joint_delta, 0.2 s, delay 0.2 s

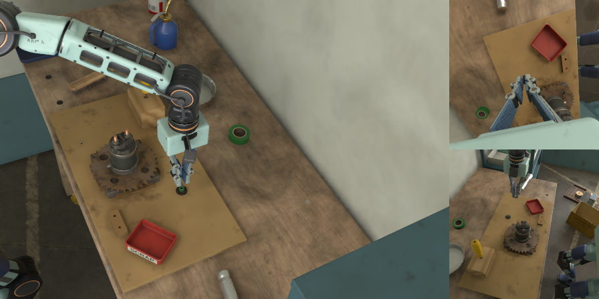R joints -22 37 -51 87 30 70 56, 549 -113 150, 0 -1 -100, -100 0 0, 8. Torso joints 356. Camera 225 -786 1125, 35 55 -76, 89 -46 8

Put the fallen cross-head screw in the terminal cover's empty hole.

R522483522507522529472492
